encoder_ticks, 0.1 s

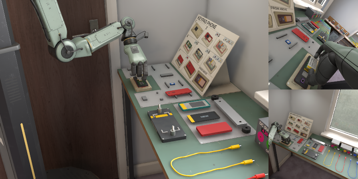R joints 2 5 98 -38 -111 97, 464 -143 40, 0 -1 -100, -36 -93 1, 28, tips 22 24 129, 22 90 131, 8 53 80, -13 50 72. Torso joints 721. Camera -404 -1189 667, 55 70 -45, 77 -64 -4
2076,2101,3162,1610,783,3155,28,22,24,129,22,90,131,8,53,80,-13,50,72,721

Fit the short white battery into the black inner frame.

2084,2114,3130,1617,769,3200,13,22,26,128,23,86,130,8,53,80,-13,49,72,721
